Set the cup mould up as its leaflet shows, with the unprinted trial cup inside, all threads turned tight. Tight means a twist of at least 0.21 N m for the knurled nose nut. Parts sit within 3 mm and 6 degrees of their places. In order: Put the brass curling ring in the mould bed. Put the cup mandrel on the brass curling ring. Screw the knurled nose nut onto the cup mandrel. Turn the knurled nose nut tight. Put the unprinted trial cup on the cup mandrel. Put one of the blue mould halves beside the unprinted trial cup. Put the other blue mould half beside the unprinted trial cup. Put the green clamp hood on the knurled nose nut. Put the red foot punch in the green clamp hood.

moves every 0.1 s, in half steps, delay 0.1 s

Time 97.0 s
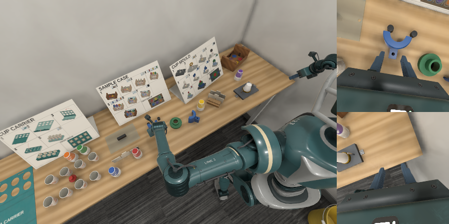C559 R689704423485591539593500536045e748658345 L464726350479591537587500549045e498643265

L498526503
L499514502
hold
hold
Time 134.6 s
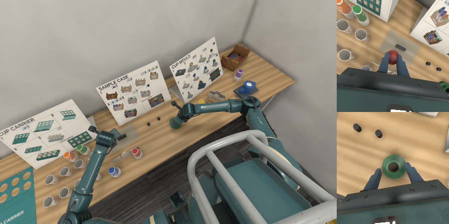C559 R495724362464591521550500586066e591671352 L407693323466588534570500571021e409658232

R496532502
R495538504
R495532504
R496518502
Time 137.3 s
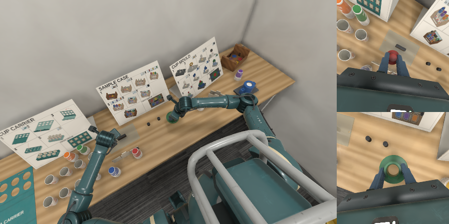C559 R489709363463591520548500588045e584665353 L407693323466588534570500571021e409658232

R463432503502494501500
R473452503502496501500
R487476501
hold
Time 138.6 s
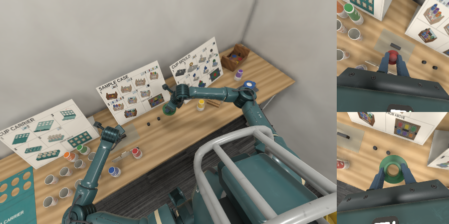C559 R487694369463591520546499589045e582658356 L413693330467588535572500569021e413658238

R502498501 B504475483
B504473482
L500500500 B504470480
B505468479
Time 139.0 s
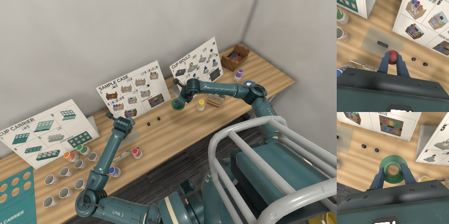C559 R502694378464591522550499586045e596658360 L426693342469588536575500566021e421658251

B505466477
B505464476
B505463475
B506462475
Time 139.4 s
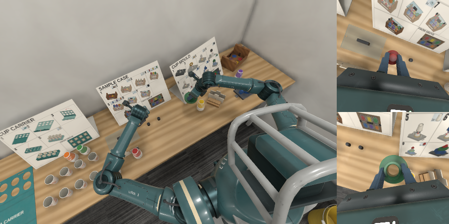C559 R523694389465591524556499583045e616658365 L444694358471588538580500561021e434658268

B506461474
B506460473
B506459473
B506460473
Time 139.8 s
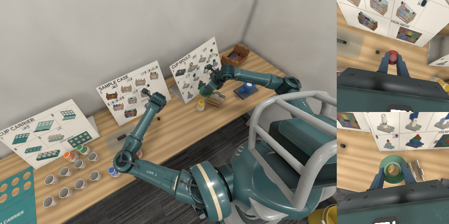C559 R548694400467591527562499578045e639658369 L467694376474588540584500554021e450658286

B505460473
B505461474
B505462475
B506463475
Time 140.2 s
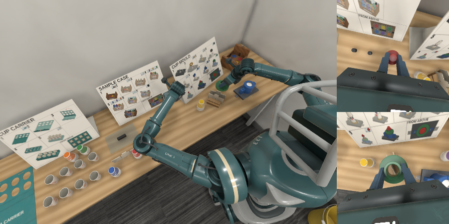C559 R575694409470591529568499573045e662658371 L492693391477588542588500547021e467658303

B505465476
B505467478
B505469480
B504471481
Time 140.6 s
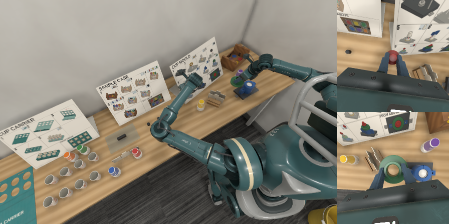C559 R599694416472591531573499568045e684658372 L516693404480588543591500541021e484658318

B504474482
B504477484
B503480487
B502483489
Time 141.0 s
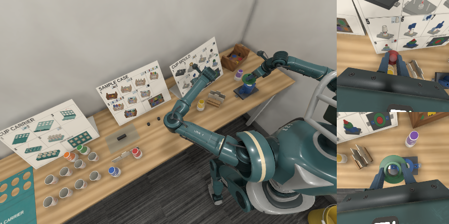C559 R617694419473591533577499564045e700658371 L533693412483588545593500536021e498658328

B502486491
B502490493
B501493495
hold
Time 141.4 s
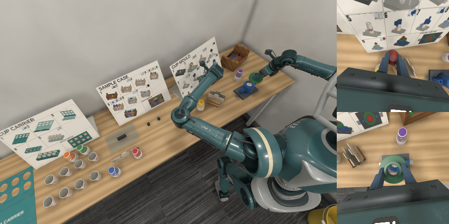C559 R626694421474591534578499562045e708658370 L543693415484588545594500534021e505658333

hold
hold
hold
hold
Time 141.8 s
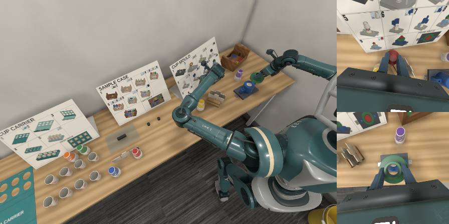C559 R628694421475591534579499562045e709658370 L544693416484588545594500533021e506658333

R494516508500498500500
R487536518
R485556521500496500500
R487560518500496500500
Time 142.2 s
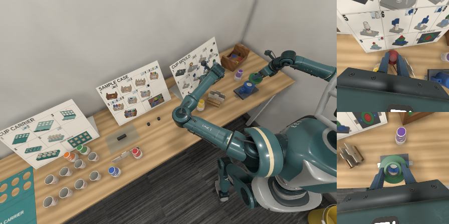C559 R627697423474591533578499563045e708659371 L544693416484588545594500533021e506658333

R493554510
R498540503
R500522500
R500506500
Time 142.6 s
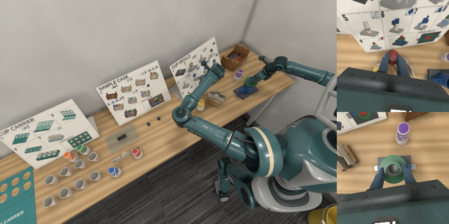C559 R625708425474591533577499564045e705665371 L544693416484588545594500533021e506658333

hold
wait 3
R498498499
hold
hold
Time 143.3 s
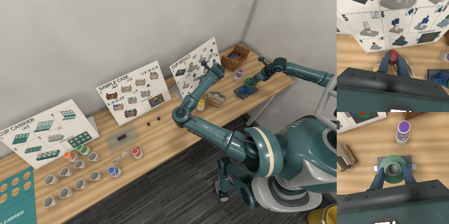C559 R625709425474591533577499564045e705665370 L544693416484588545594500533021e506658333

R500498500
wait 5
R500506500500500500507
R500512497
R500516497
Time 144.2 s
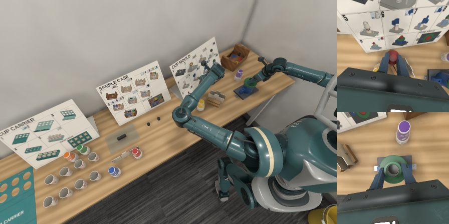C559 R625710425474591533577499564045e705665370 L544693416484588545594500533021e506658333

R500514500
R500514500
R498514499
hold
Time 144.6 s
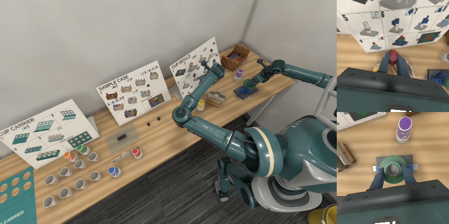C559 R625713425474591533577500564045e705667370 L544693416484588545594500533021e506658333

R501502498
hold
hold
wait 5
R500502500500500500513
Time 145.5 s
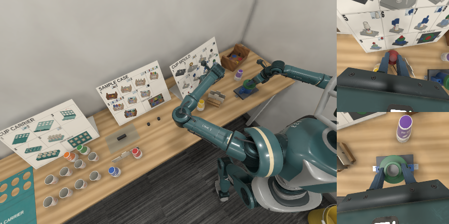C559 R625714425473591533577500564045e705667370 L544693416484588545594500533021e506658333

hold
hold
hold
hold
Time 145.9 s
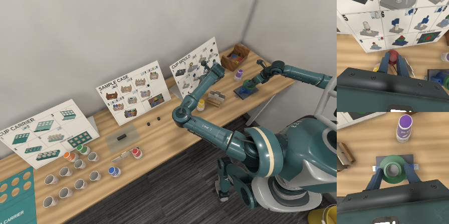C559 R625714425473591533577500564058e705667370 L544693416484588545594500533021e506658333

hold
R500478500 L523498502500504500500
R504456501 L550498506500508500500
R527446497500508500500 L578496512500514500500
R555454492499516502500 L594496513500518500500
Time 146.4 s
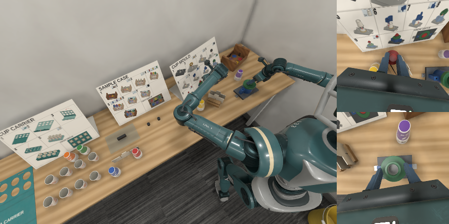C559 R625708425474591533577499563058e705665370 L551693417486588546596500529021e508658336

R583472491499522502500 L604494516500518500500
R600490488500526500500 L607494515500518500500
R607500485500528500500 L610496515500520500500
R607500485500530500500 L610496515501520498500
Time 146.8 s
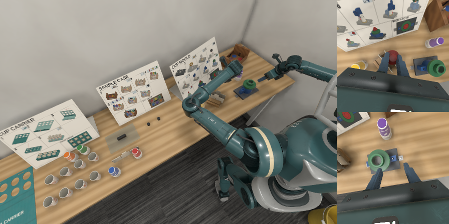C559 R643703423479591537587500549058e718663366 L573692420492588547599500516021e518658347

R607500485500530500500 L610494515501520498500
R605500484498528499500 L607494515502520501500e566488542
R607500485498528499500 L610496515502520501500
R604500486500528500500 L610496515501520498500
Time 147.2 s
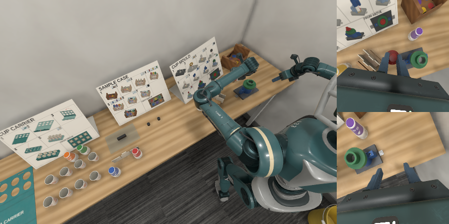C559 R666703420487591540595500530058e733662356 L597691423499588548600501501021e532658357

R599500485500528500500 L610494515501520498500
R591500486500524500500 L606496514500520500500
R569500490500518500500 L595506512500518500500
R548500495500514500500 L576518510501514498500
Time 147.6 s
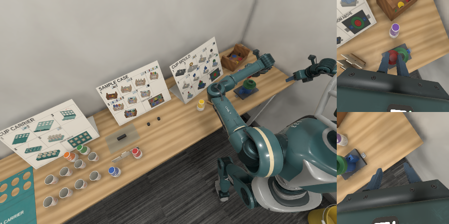C559 R686703417495591542599500511058e744661345 L620691426506588547599500487021e549656364

R524500497 L543528506
L514534500
L501524498
hold
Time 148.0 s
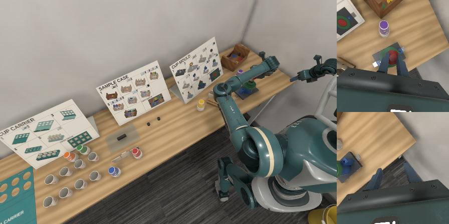C559 R691703417497591542600501507058e747661341 L628697427509588547598500482021e557659365

L500500500
hold
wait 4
L500506497500500503507
L500514497
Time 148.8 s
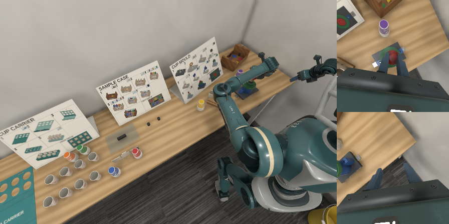C559 R691703417497591542600500507058e747661341 L628697427509588547598500483021e557659365

L501518498
L500518500
L500524500
L500530500
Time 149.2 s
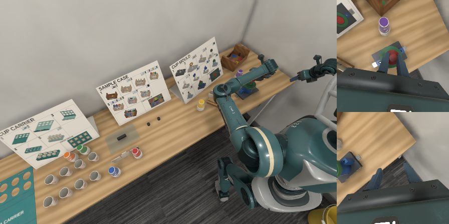C559 R691703417497591542600500507058e747661341 L628701427508588547598501483021e557661365

L500530500
L500522500
L500510500
hold
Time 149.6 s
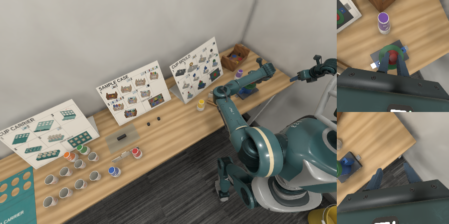C559 R691703417497591542600500507058e747661341 L628707427507588547598501483021e557664365

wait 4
L500500500500500500513
hold
hold
hold
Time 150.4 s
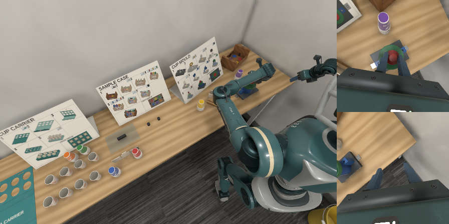C559 R691703417497591542600500507058e747661341 L628707427508588548598501483026e557664365

L500490500
L500470500
L498448496500500500540
L495430487498500499540
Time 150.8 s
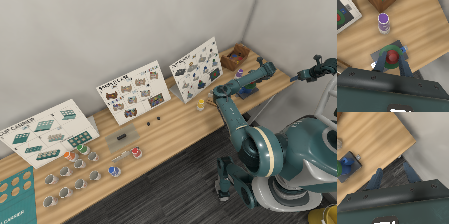C559 R691703417497591542600500507058e747661341 L628704427508588548598501483034e557663365

L489420475497500500540
L482418460494500501540
L479422453493500500540
L480430456493500500540
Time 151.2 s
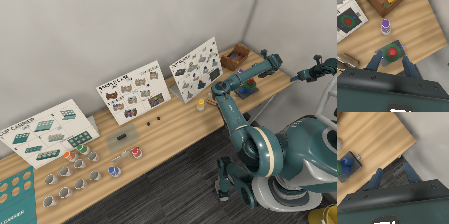C559 R691703417497591542600500507058e747661341 L626688422508589546598501482062e554655365

L484442464494500501539
L490458473494500501500
L493474483
hold
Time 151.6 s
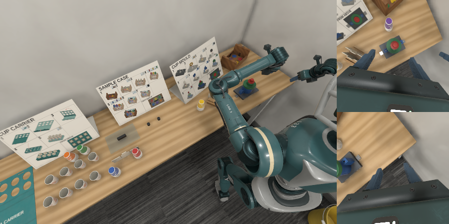C559 R691703417497591542600500507058e747661341 L622676414508590542598500482098e551649364

hold
hold
hold
L500500500
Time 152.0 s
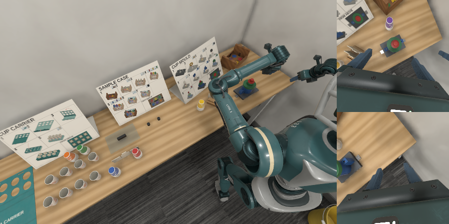C559 R691703417497591542600500507058e747661341 L622674413508591542598500482110e550648364

hold
hold
hold
hold
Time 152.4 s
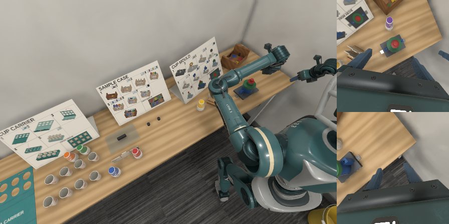C559 R691703417497591542600500507058e747661341 L622674413508591542598500482110e550648364

hold
hold
hold
hold
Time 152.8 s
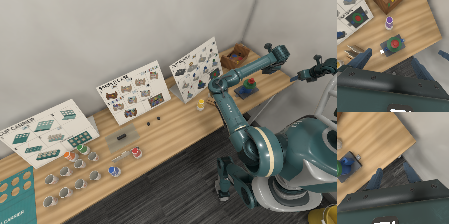C559 R691703417497591542600500507058e747661341 L622674413508591542598500482110e550648364

done
